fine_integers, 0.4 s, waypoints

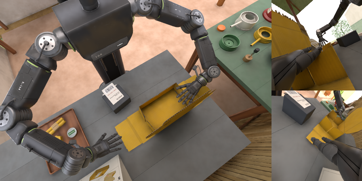R 468 -270 63, 0 -14 -99, -2 99 -14, 41, tips 58 74 73, 29 123 78, 5 132 82, -19 124 79, -41 104 69. L 449 234 32, -12 -62 -78, -31 76 -57, 39, tips 57 -75 72, 29 -122 79, 5 -131 84, -19 -123 80, -42 -106 65. Base. Camera 577 -101 800, -35 16 -92, 53 85 -6
46815,-27040,6347,241,-31336,2198,4094,5754,7396,7296,2913,12277,7817,484,13222,8170,-1889,12367,7941,-4130,10396,6860,44854,23442,3220,3802,-27497,9358,3927,5668,-7454,7201,2858,-12219,7904,477,-13063,8384,-1894,-12321,8001,-4215,-10619,6526,0,0,0

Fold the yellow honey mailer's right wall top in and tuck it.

47011,-29342,2547,309,-31078,4362,4127,5758,7395,7296,2872,12274,7906,485,13251,8169,-1930,12362,7876,-4201,10356,6884,44674,23436,2449,3835,-27367,9257,4338,5669,-7038,7716,2849,-12307,7773,477,-13219,8110,-1879,-12404,7877,-4343,-10409,6573,0,-1,1
